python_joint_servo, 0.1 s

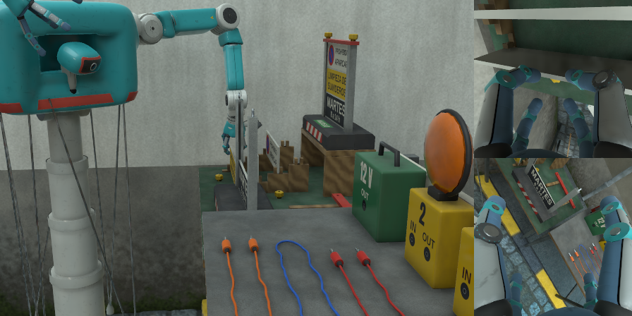R joints 60 66 -22 130 111 -67 91, 340 -119 1296, 13 78 -61, 98 -19 -3, 126, tips 0 -73 123, 72 0 123, 0 72 123, -72 0 123. L joints 4 101 -76 108 -114 41 39, 54 623 839, -32 19 -93, 94 21 -28, 43, tips 0 28 123, 28 0 123, 0 -28 123, -28 0 123. Torso joints 563. Base. Camera 1538 -579 1300, -75 61 -25, 64 77 0
right.servo_j([1.047, 1.149, -0.377, 2.277, 1.934, -1.171, 1.584])
right.gripper.move(0.126)
right.move_thumb(0.000, -0.073, 0.123)
right.move_index(0.072, 0.000, 0.123)
right.move_middle(0.000, 0.072, 0.123)
right.move_ring(-0.072, 0.000, 0.123)
left.servo_j([0.074, 1.759, -1.323, 1.889, -1.984, 0.713, 0.675])
left.gripper.move(0.043)
left.move_thumb(0.000, 0.028, 0.123)
left.move_index(0.028, 0.000, 0.123)
left.move_middle(0.000, -0.028, 0.123)
left.move_ring(-0.028, 0.000, 0.123)
torso.move(0.563)
base.move(0.000, 0.000, 0.000)

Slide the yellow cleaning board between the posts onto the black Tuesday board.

left.servo_j([0.065, 1.734, -1.326, 1.868, -2.019, 0.704, 0.693])
left.gripper.move(0.034)
left.move_thumb(0.000, 0.024, 0.123)
left.move_index(0.023, 0.000, 0.123)
left.move_middle(0.000, -0.023, 0.123)
left.move_ring(-0.022, 0.000, 0.123)
